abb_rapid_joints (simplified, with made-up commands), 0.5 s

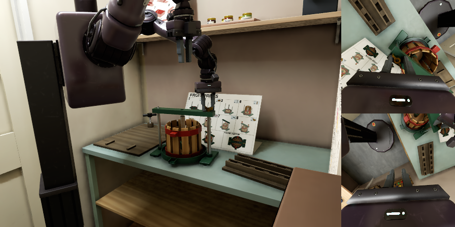R joints 158 40 -115 127 -77 53 76, 333 -143 481, 0 0 -100, 99 12 0, 20. L joints 115 3 -128 80 -58 30 58, 537 22 255, 0 0 -100, -94 33 0, 30. Torso joints 855. Base. Camera -75 -865 495, 42 88 -23, 90 -44 -5
T_ROB_R: MoveAbsJ [158.2,39.5,-114.7,127.3,-77.1,52.9,75.5], v10, fine, tool0;
T_ROB_R: g_MoveTo 19.8;
T_ROB_L: MoveAbsJ [114.9,3.4,-128.3,79.9,-57.7,30.4,57.5], v10, fine, tool0;
T_ROB_L: g_MoveTo 30.1;
Set_torso [854.6];
Set_base [0.0,0.0,0.0];

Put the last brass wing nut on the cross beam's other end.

T_ROB_R: MoveAbsJ [158.1,39.5,-114.8,127.2,-77.1,52.8,75.5], v10, fine, tool0;
T_ROB_L: MoveAbsJ [114.9,3.4,-128.5,79.7,-57.7,30.5,57.1], v10, fine, tool0;
Set_base [0.0,-0.1,0.0];
